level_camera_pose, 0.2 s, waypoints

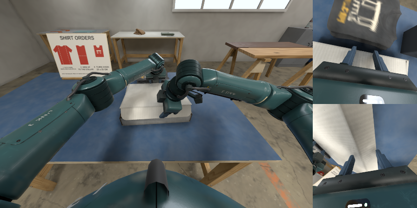R 22 309 319, -28 89 36, 7 39 -92, 63. L -8 346 608, -3 81 58, 100 -1 7, 50. Base. Head 0 42. Camera 424, 0 67 74, 100 0 0
R506577330472589536507539408063 L498587402497581558600499507050 B500500500 E500500

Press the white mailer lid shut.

L498589402497581558600499507050 E500504
